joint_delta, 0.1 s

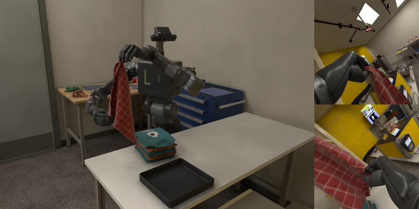R joints 55 23 -58 75 126 -27 15, 565 66 1057, -24 97 -9, 97 24 0, 0, tips 16 43 123, 22 55 125, 3 50 126, -12 47 122, -28 49 109. L joints 89 35 -56 119 15 -89 61, 541 128 1351, 82 2 -57, -57 -1 -82, 0, tips 16 -46 121, 21 -58 125, 4 -54 123, -13 -53 122, -28 -55 109. Torso joints 341. Base. Camera 1423 885 1482, -81 -51 -29, -54 84 2

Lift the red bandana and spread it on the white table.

Rt501512494i498491497m501495498r500501500l500500500 Lt502490495i499511496m500501499r500499500l500500500
